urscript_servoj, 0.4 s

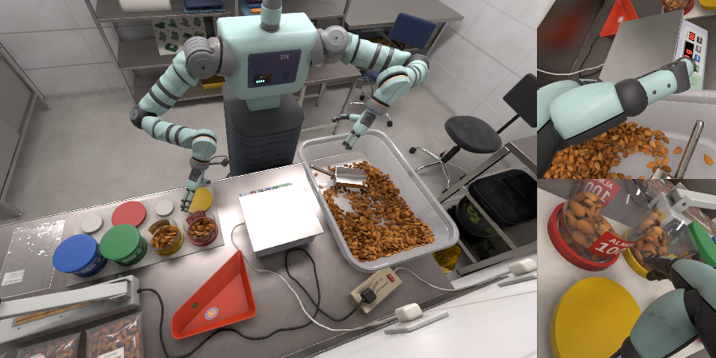R joints 1 54 -20 134 55 -124 128, 342 -346 55, 0 0 -100, 71 -71 0, 81, tips 14 -23 98, 22 119 84, 4 117 95. L joints 60 71 -38 123 121 -90 51, 386 169 266, -26 -2 -96, -71 68 18, 26, tips 85 -31 68, 19 -68 88, 4 -71 93. Torso joints 314. Base. Camera 836 -293 838, -52 23 -82, 30 95 7
servoj([0.0236, 0.9387, -0.3480, 2.3417, 0.9541, -2.1576, 2.2261]) # right
rq_move(0) # right
set_thumb([0.014, -0.023, 0.098]) # right
set_index([0.022, 0.119, 0.084]) # right
set_middle([0.004, 0.117, 0.095]) # right
servoj([1.0472, 1.2469, -0.6691, 2.1491, 2.1180, -1.5744, 0.8899]) # left
rq_move(172) # left
set_thumb([0.085, -0.031, 0.068]) # left
set_index([0.019, -0.068, 0.088]) # left
set_middle([0.004, -0.071, 0.093]) # left
set_torso([0.314])
set_base([0.000, 0.000, 0.0000])

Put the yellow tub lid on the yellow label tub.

servoj([0.0033, 0.9256, -0.4207, 2.2563, 0.8065, -1.9993, 2.1736]) # right
set_thumb([0.014, -0.024, 0.097]) # right
rq_move(171) # left
set_index([0.019, -0.068, 0.089]) # left
set_middle([0.005, -0.071, 0.094]) # left
set_base([0.000, 0.000, 0.0001])
